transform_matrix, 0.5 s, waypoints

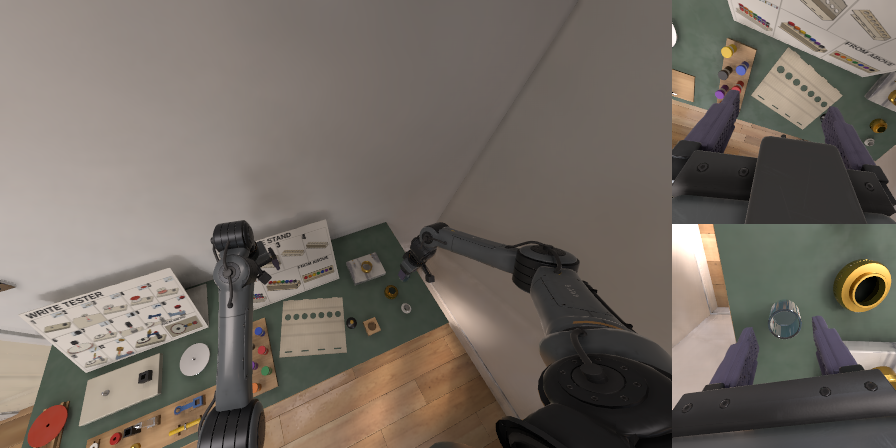R 375 -499 886, 0 0 -100, 0 100 0, 60. L 561 14 1157, 0 0 -100, 0 -100 0, 94. Base. Camera 221 -38 1792, 48 -30 -82, -54 -84 0
right matrix: -1.000 0.000 -0.001 0.375 0.000 1.000 0.000 -0.499 0.001 0.000 -1.000 0.886; gripper: 0.060
left matrix: 1.000 0.000 0.000 0.561 0.000 -1.000 0.000 0.014 0.000 0.000 -1.000 1.157; gripper: 0.094
base: 0.000 0.000 0.000

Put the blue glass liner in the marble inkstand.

right matrix: -1.000 0.000 0.000 0.375 0.000 1.000 -0.001 -0.499 0.000 -0.001 -1.000 0.861
